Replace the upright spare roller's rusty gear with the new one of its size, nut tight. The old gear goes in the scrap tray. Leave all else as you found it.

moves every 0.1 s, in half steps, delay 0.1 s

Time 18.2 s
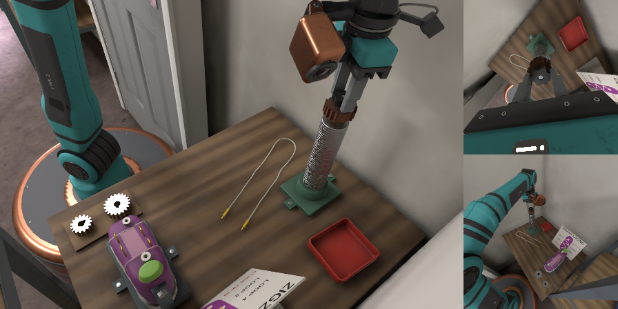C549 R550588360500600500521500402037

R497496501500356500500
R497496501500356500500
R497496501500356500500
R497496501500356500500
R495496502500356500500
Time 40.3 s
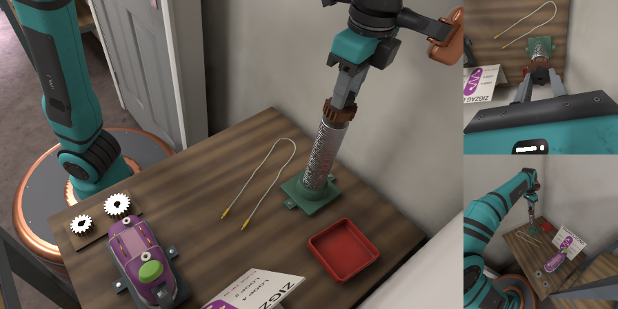C549 R550587360500600500564500577033

hold
hold
hold
hold
R491498500499500502514
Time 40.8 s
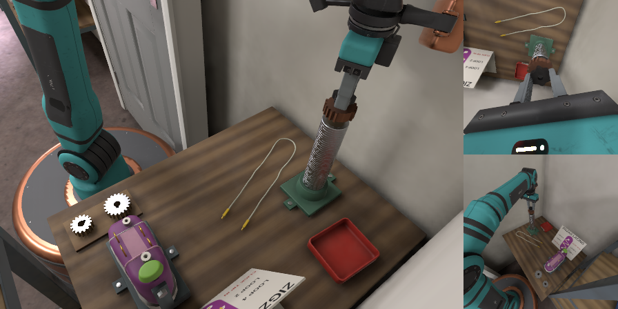C549 R550587360500600500548499588033

hold
hold
hold
R500498500500514500500
R497496501500556500500
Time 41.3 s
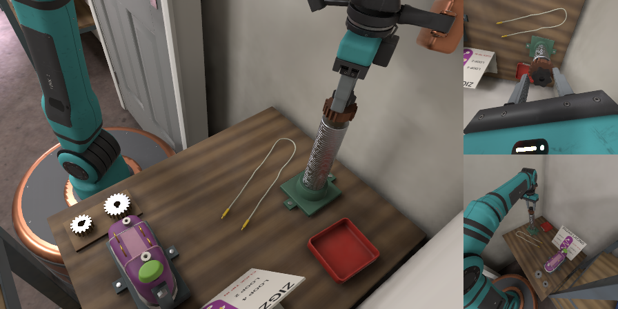C549 R550587360500600500548500588047

R497496501500600500500
R497498501500630500500
R497498501498640499500
R497498501498642499500
R497496501498642499500
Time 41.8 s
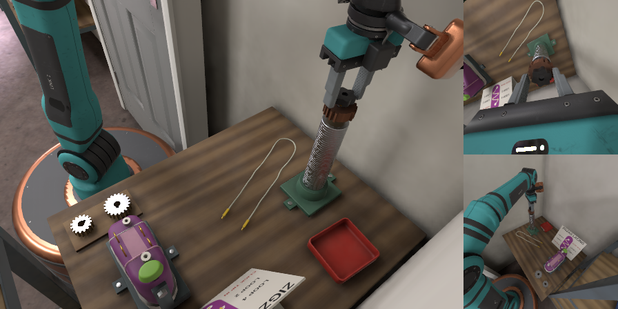C549 R550587360500600500595500531047

R497496501500642500500
R497496501500644500500
R496498500500644500500
R496498500500644500500
R498498499500642500500
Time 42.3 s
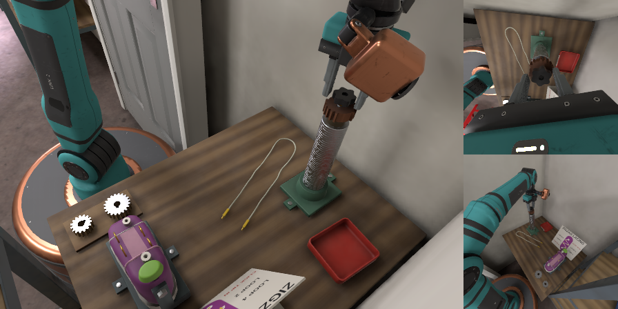C549 R550587360500600500575500433047

R498496499500642500500
R498496499500614500500
R497496501502570501460
R497498501502530501460
R497498501502508501462
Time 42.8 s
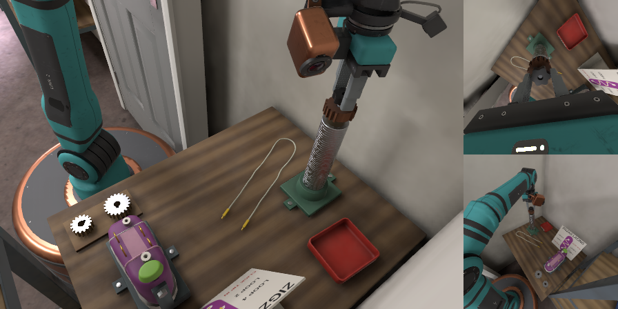C549 R550586360500600500503500400038

hold
hold
R497498501500472500500
R497496501500428500500
R497496501500388500500
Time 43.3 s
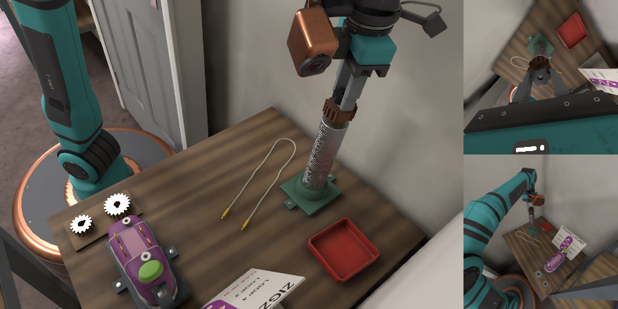C549 R550586360500600500509500400037

R497496501500368500500
R497496501500362500500
R497496501500360500500
R496494503500358500500
R495494502499358502500
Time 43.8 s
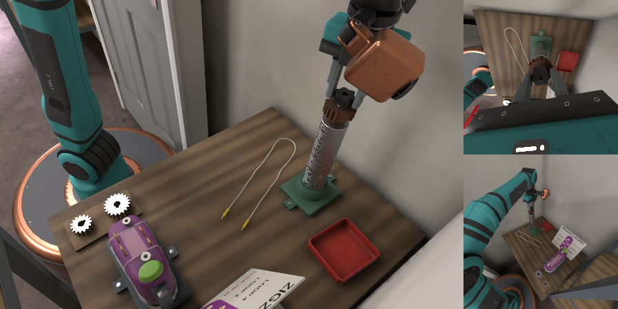C549 R550586359500600500586500449037

R495494502499360502500
R495494502500360500500
R494494503500360500500
R494492503500360500500
R492492502499388502500
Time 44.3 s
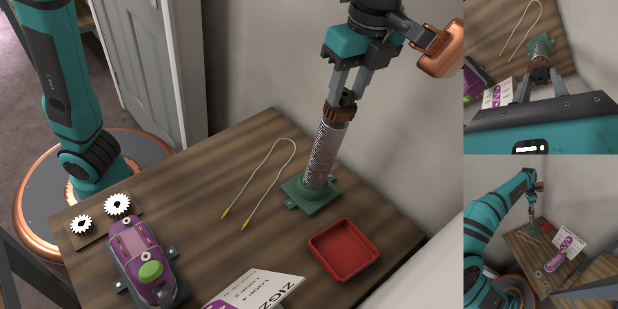C549 R550586359501600500588500547037

R492492502501430503500
R493494501
hold
hold
hold
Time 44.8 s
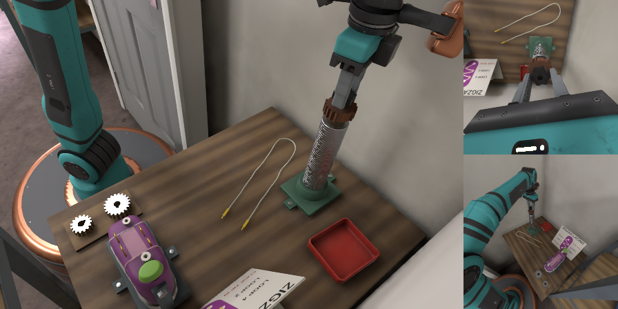C549 R550586360500600500562500578037

R493478501
R489460499500502500500
R480454482500510500500
R464466462500518500500
R452504434500528500500
R442542420500534500500
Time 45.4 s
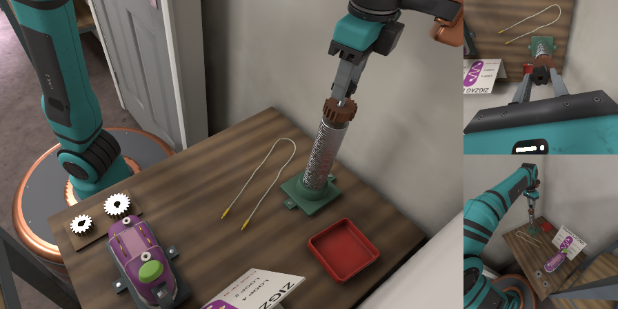C549 R548580357500600500566500575037

R436574417500536500500
R435592423500534500500
R443608438497528501500
R450620449497524501500
R457628462497520501500
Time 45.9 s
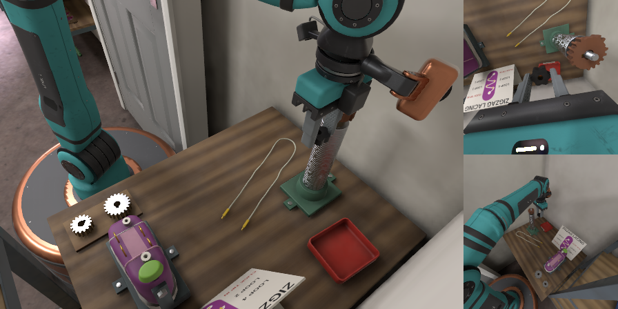C549 R536595341500600501581499558037

R461632471500518500500
R464634478500516500500
R468634480500514500500
R470632481498512499500
R471626482498512499500
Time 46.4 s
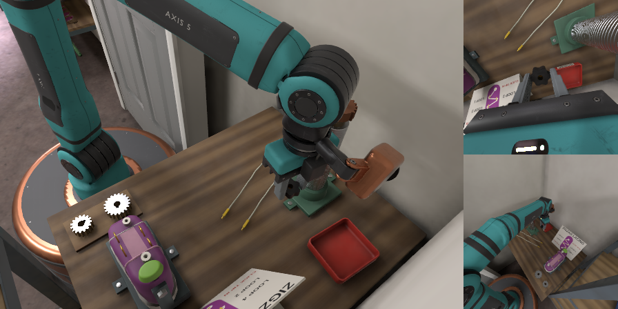C549 R529623335500600500588500547037

R476612486498510499500
R480596491
R487576495500504500500
R492562498
R498554499
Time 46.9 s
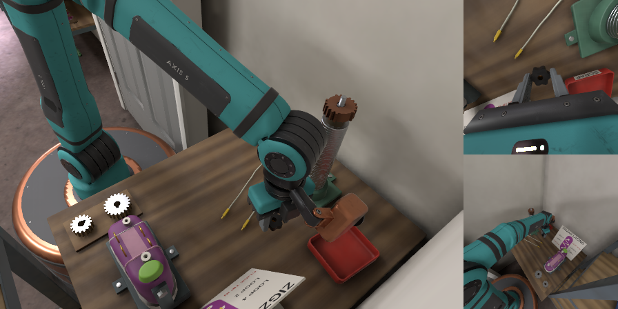C549 R524646332500600500591500541037

R499548502
R499532502
hold
hold
hold
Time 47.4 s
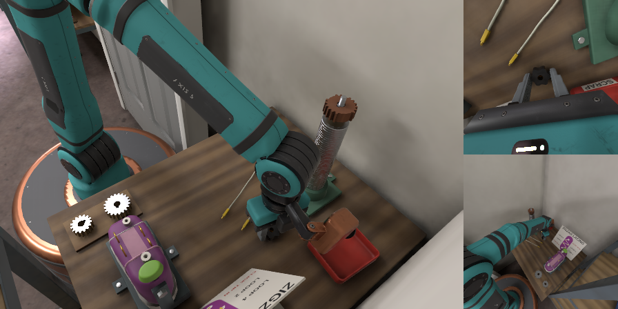C549 R524655332500600500591500541037

hold
R498498499500500500511
hold
hold
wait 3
R497474501
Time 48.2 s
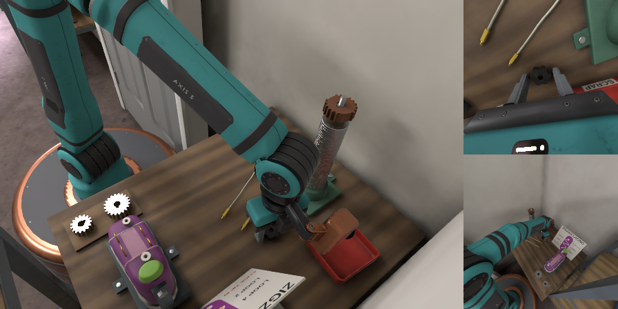C549 R524655332500600500591500541048

R499450502
R504422505
R512406507500500500504
R524392511
R532382516500500500504
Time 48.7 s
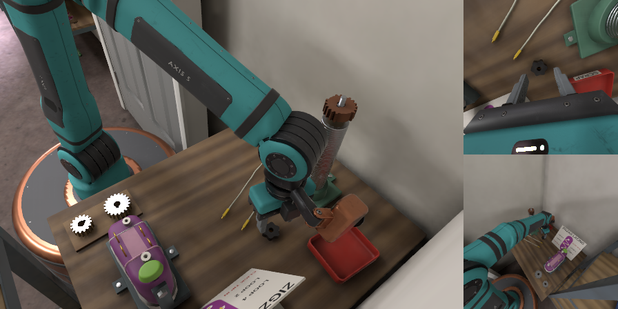C549 R525643332500600500591500541052

R539372520
R543368522500498500504
R546366521
R546368521500498500503
R546366524
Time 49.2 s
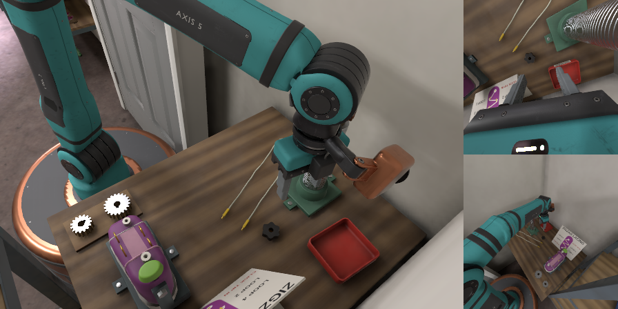C549 R534617336500600500591500541063

R546366524501498498503
R545368530501494498500
R544374540500488500500
R542386560500474500500
R540402580500462500500
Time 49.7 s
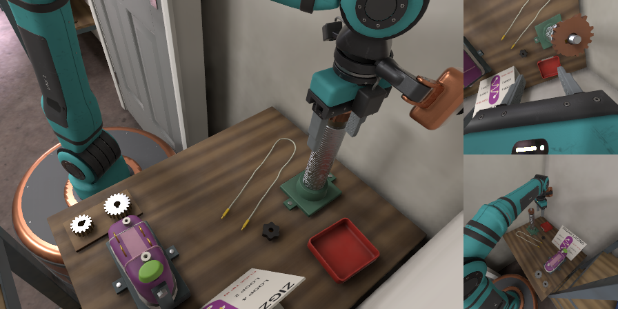C549 R544590342500600499589500545066

R533440594502452501500
R524478593502450501503
R513522567502464501500
R506548535501480498500
R500562512
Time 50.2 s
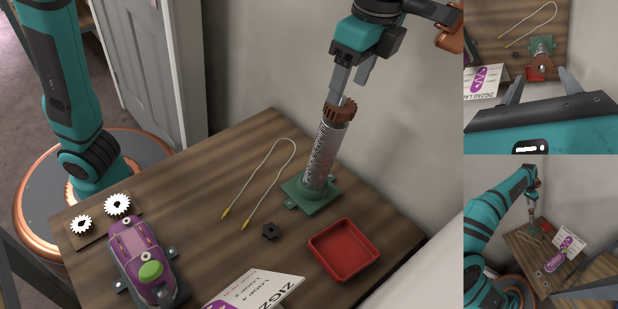C549 R550583359500600499572501570069

R496558503
R497540501
hold
R497504501
hold
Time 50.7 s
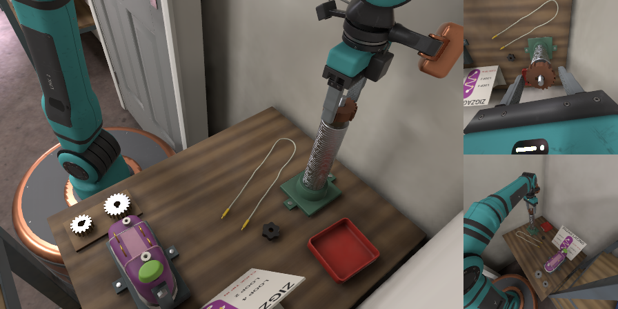C549 R550592360500600500571500571069

hold
R497498501500500500460
R498498499500500500460
R498498499500500500460
R498498499500500500490
R497498501500500500490
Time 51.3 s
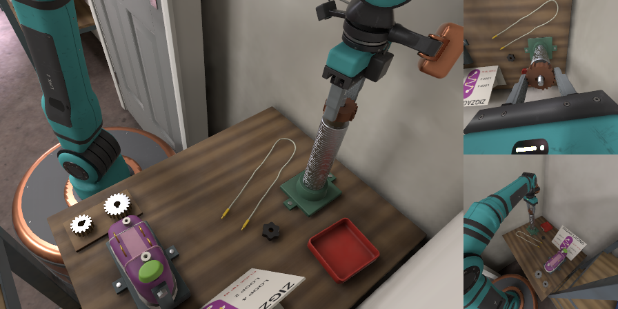C549 R550592360500600500571500571053

R496498500500500500490
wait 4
R497478501
R497458501
R497438501
R498432499
R501434489500494500500
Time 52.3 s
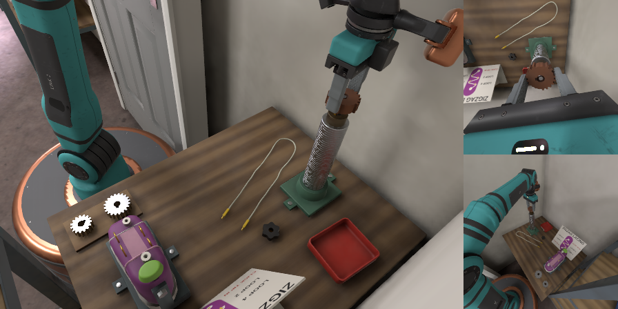C549 R550586360500600500571500571053

R507446474500486500500
R518482443500472500500
R526524416500458500500
R528566404500448500500
R527590403500446500500
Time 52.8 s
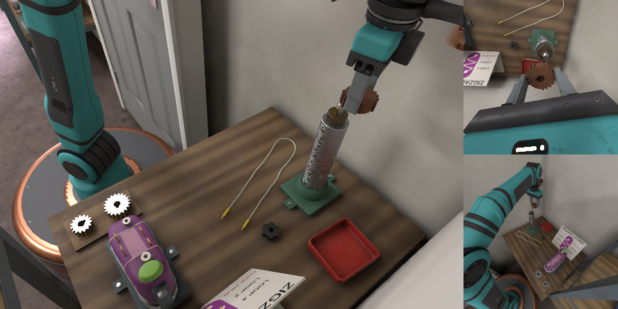C549 R554582350500600500557500582053

R521602413500446500500
R516610417500448500500
R514616425498450499500
R512618429498450499500
R509618434498454499500
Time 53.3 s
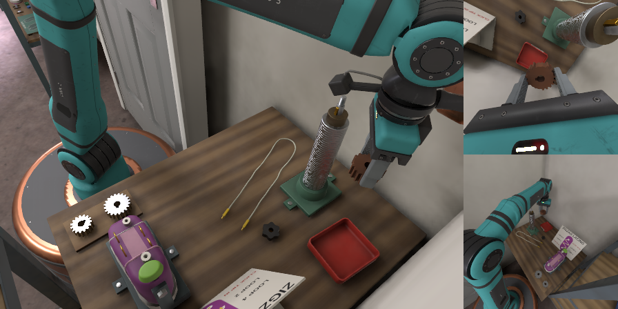C549 R559605332500600500522500597053

R509614439500458500500
R506600456501468498500
R502580471501478498500
R499546486
hold
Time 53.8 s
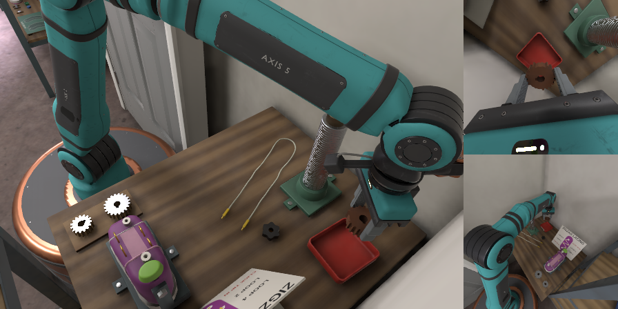C549 R561627322500600500497500600053

R498502499
hold
hold
R497524501
R495552502
R495580502
